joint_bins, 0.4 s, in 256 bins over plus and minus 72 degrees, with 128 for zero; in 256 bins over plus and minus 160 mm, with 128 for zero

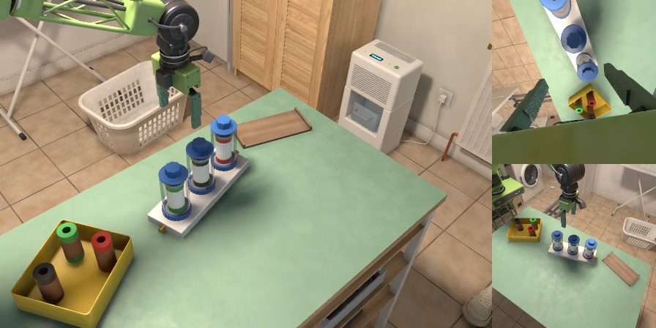R joints 3 38 77 0 65 166, 957 -43 306, 1 0 -100, 20 -98 0, 104. Torso joints 658. Base. Camera 520 -896 1054, 43 58 -69, 82 -58 3

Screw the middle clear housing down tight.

done
